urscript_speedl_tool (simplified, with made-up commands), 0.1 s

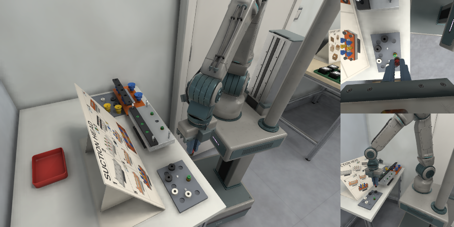R 104 475 412, 0 100 0, 87 0 49, 11. Base. Camera 621, 4 63 78, 100 -7 0

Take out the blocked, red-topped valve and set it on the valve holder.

speedl(in_tool([-0.161, 0.006, 0.154, 0.00, 0.00, 0.00]), a=5)
rq_move(255)
set_base([0.000, 0.000, 0.00])
